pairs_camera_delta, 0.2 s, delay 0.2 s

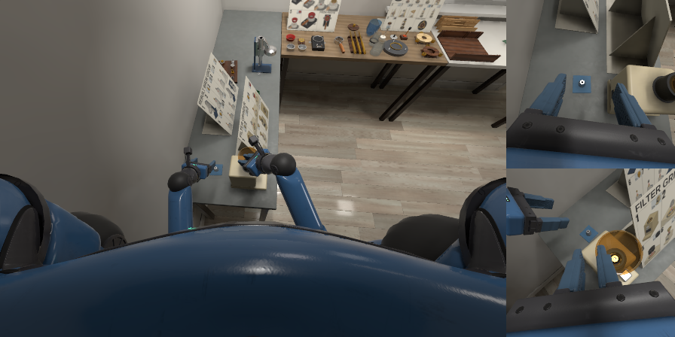R -35 -33 730, -55 -10 83, 62 -71 33, 22. L -217 -26 824, 12 -33 94, 99 15 -7, 72. Base. Camera 988, 0 -42 -91

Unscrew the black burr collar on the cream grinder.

R: position x=-11 y=-4 z=+25 rotation rx=+0.0 ry=+0.2 rz=+0.5 | L: position x=+0 y=+0 z=+0
